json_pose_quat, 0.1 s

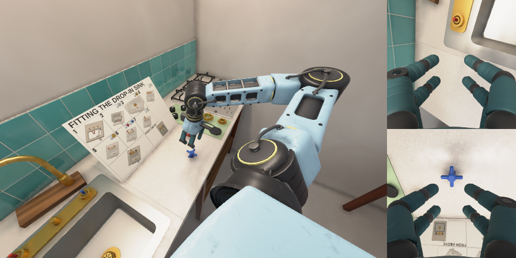R 337 -391 1012, 11 -7 -99, -9 99 -8, 35, tips 19 -25 131, 19 26 131, -19 25 131, -19 -25 131. L 454 251 1055, 46 2 -89, -85 -30 -44, 34, tips 18 25 131, 19 -25 131, -19 -25 131, -19 25 131. Base. Head -54 43. Camera 100 -68 1451, 42 -59 -69, -81 -58 0
{"right": {"position": [0.337, -0.391, 1.012], "rotation": [0.055, -0.049, 0.997, -0.036], "gripper": 0.035, "thumb": [0.019, -0.025, 0.131], "index": [0.019, 0.026, 0.131], "middle": [-0.019, 0.025, 0.131], "ring": [-0.019, -0.025, 0.131]}, "left": {"position": [0.454, 0.251, 1.055], "rotation": [0.148, -0.785, 0.573, -0.182], "gripper": 0.034, "thumb": [0.018, 0.025, 0.131], "index": [0.019, -0.025, 0.131], "middle": [-0.019, -0.025, 0.131], "ring": [-0.019, 0.025, 0.131]}, "base": [0.000, 0.000, 0.000], "head": [-0.949, 0.756]}

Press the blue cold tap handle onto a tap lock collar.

{"right": {"thumb": [0.019, -0.026, 0.131], "index": [0.019, 0.025, 0.131], "middle": [-0.019, 0.026, 0.131]}, "left": {"thumb": [0.019, 0.025, 0.132]}, "head": [-0.947, 0.756]}
